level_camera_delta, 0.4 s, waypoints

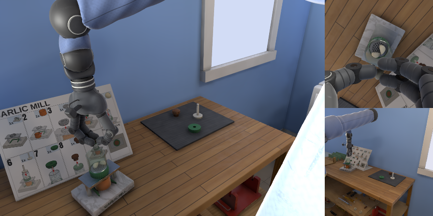R -219 394 566, 1 100 0, -94 0 34, 2, tips 0 -15 159, 15 7 159, -15 12 160. Base. Camera 583, -2 45 89, 100 5 0

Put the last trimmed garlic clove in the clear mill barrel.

R501501498500500500498t500502499i500500500m500496498 B500500501
